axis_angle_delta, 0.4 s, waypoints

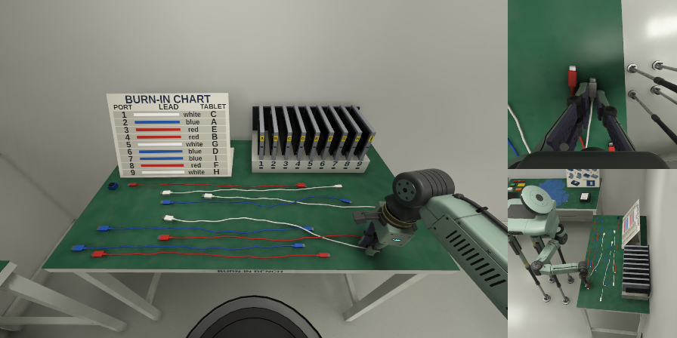R 492 -318 818, 0 0 -100, -98 18 0, 11. Base. Head 0 43. Camera 239 0 1352, 73 0 -69, 0 -100 0

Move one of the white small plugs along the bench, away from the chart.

position: 0.0 -0.1 1.8; rotation: -0.50 0.00 -0.86 0.9; gripper: 0.0
base: 0.0 0.0 0.0
